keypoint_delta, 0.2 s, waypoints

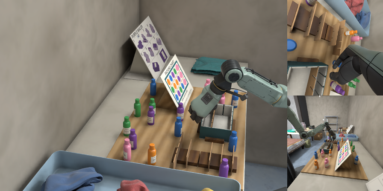R 244 792 1323, -1 80 60, -77 38 -52, 4, tips 20 40 148, 21 73 150, 8 53 89, -13 48 79. Base. Camera 908, 0 46 89, 100 0 0

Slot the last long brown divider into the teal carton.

R496506479483486517486496505t500500500i500500500m500500500r500501500 B500500500
